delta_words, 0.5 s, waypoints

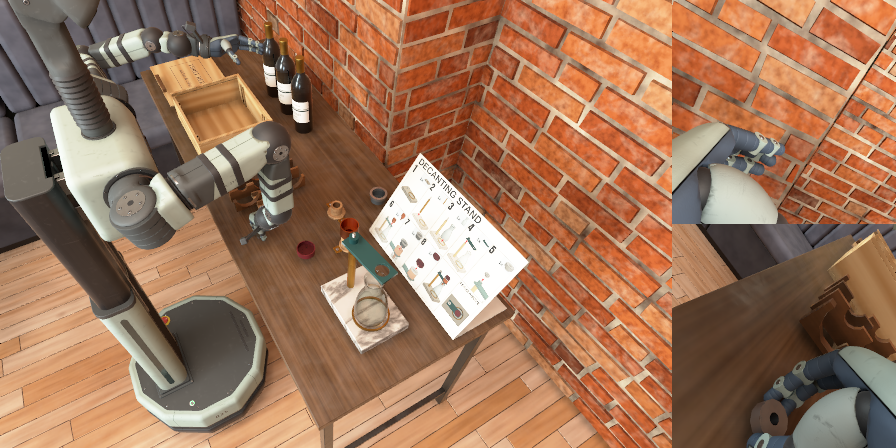R -225 1098 839, 4 100 0, -50 2 87, 21, tips 12 21 105, 20 55 106, 5 55 105, -8 34 52. L -243 691 1177, 81 18 -56, -57 2 -82, 81, tips 13 10 103, 18 -89 104, 3 -89 105, -11 -90 102. Base. Camera 1112, 1 78 63, 100 -1 0

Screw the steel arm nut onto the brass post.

R up 36 near 1 close 15t502513497i499492498m500494498r500500497 L right 0 tipaway 0 B500500500
